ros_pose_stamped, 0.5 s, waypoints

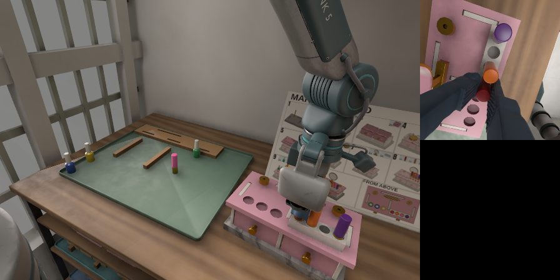R 497 -367 144, -2 -2 -100, -100 5 2, 16. Base. Camera 111 -376 483, 75 44 -49, 52 -85 4
pose: {position: {x: 0.4975, y: -0.3673, z: 0.1438}, orientation: {x: 0.691, y: -0.723, z: -0.002, w: 0.013}}
gripper: {position: 0.0163}
base: {forward: 0.0000, left: 0.0000, turn_left: 0.000}

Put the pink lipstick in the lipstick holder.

pose: {position: {x: 0.4967, y: -0.3669, z: 0.1459}, orientation: {x: 0.691, y: -0.723, z: 0.000, w: 0.014}}
gripper: {position: 0.0317}
